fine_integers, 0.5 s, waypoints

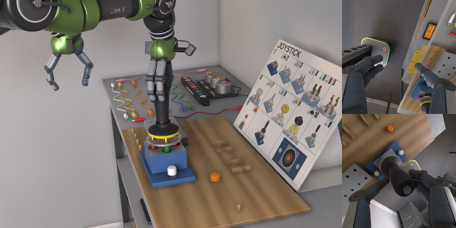R 603 135 211, -15 -25 -95, -50 -81 30, 41, tips 0 -29 145, 12 29 147, -12 29 147. L 385 370 201, -7 -2 -100, 98 17 -7, 68, tips 0 43 145, 12 -42 146, -12 -42 147. Base. Camera 388 -939 601, 20 91 -37, 97 -24 -6
60277,13475,21108,27387,-7800,-1139,4091,0,-2913,14528,1151,2910,14679,-1152,2866,14678,38464,37035,20079,-19936,-23719,854,6780,0,4311,14513,1152,-4196,14645,-1151,-4162,14650,0,0,0

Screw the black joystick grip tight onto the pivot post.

59920,13455,21284,27065,8710,1402,4243,0,-3007,14528,1152,2972,14680,-1152,2931,14677,38441,37020,20086,-19931,-23713,862,6834,0,4357,14511,1152,-4231,14647,-1151,-4236,14648,-9,-1,-1
